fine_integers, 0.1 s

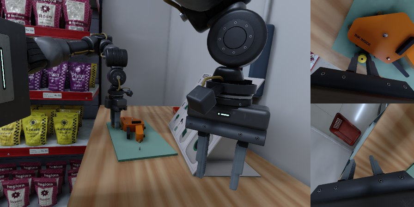R 619 -111 116, 0 0 -100, -86 51 0, 42. L 350 395 24, 0 0 -100, 65 -76 0, 23. Base. Camera 503 -383 281, 2 98 -19, 100 -1 7
61898,-11134,11570,15513,-27317,-63,4193,35010,39485,2396,29496,10794,-81,2346,0,0,0

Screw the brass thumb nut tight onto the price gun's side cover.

61877,-11141,11585,15518,-27322,-54,4193,35073,39464,5924,29096,11810,-66,1952,-1,0,1
